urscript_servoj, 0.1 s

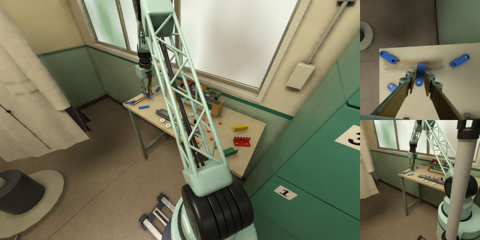R joints 31 48 81 7 44 -25, 854 -467 58, 14 1 -99, -19 -98 -4, 27. Torso joints 80. Base. Camera 31 145 665, 45 -58 -68, -79 -61 0
servoj([0.5464, 0.8453, 1.4111, 0.1253, 0.7737, -0.4360])
rq_move(216)
set_torso([0.080])
set_base([0.000, 0.000, 0.0000])

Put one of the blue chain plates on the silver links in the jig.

servoj([0.5586, 0.7799, 1.4800, 0.1139, 0.7967, -0.4686])
rq_move(232)
set_base([0.000, 0.000, -0.0001])
